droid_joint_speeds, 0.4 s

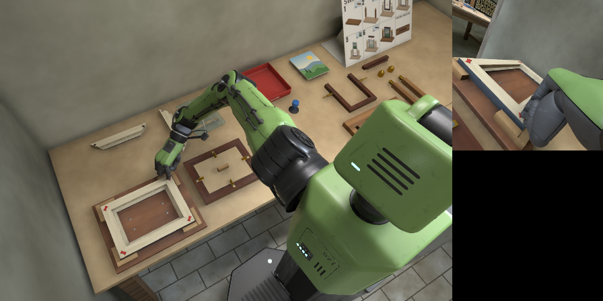R joints -47 60 57 56 51, 195 -535 865, 29 19 -94, 89 30 33, 0, tips 21 44 81, 17 48 125, 6 43 74, -10 40 66. Torso joints 822. Base. Camera 357 50 1922, -31 -45 -84, -83 57 1

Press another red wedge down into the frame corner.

[-0.03, 0.04, 0.04, 0.02, 0.00, 1.00, 0.000, 0.000, 0.000, -0.002, 0.002, 0.001, 0.000, 0.000, 0.000, 0.000, 0.000, 0.000, 0.000, 0.000, 0.000, 0.000]
